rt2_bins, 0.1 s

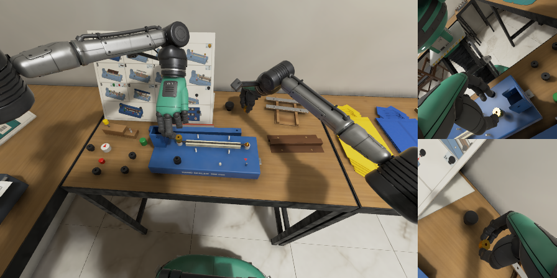R 665 -92 43, 0 0 -100, 96 27 0, 14, tips 14 32 124, 23 60 125, 6 62 125, -10 42 56, -22 42 51. L 475 139 126, 1 0 -100, 100 -1 1, 34, tips 16 -22 124, 24 -72 125, 6 -70 125, -10 -41 62, -22 -40 56. Base. Head 4 43. Camera 151 6 496, 61 6 -79, 8 -100 -1

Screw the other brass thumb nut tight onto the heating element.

0 128 128 128 128 128 128 255 128 128 128 128 128 128 128 128 128 128 128 128 128 128 128 125 141 130 128 128 143 166 128 128 128 128 128 128 129 128 128 128 128 128 128 128 128 128 128 128 128 128
